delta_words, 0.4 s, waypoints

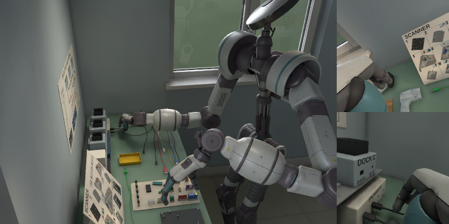R -320 1142 1816, -49 86 12, -21 -25 95, 7, tips 23 38 133, 26 78 135, 9 54 86. L 54 860 910, 0 100 0, 89 0 46, 119, tips 21 14 152, 30 -130 154, 6 -130 154. Base. Camera 1911, 0 49 87, 100 -1 0

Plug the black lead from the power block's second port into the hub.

R right 71 up 16 near 66 tipnear 5 ccw 28 tipright 4 open 3t500499500i500501500m499501506 L away 1 tipaway 0t500500500
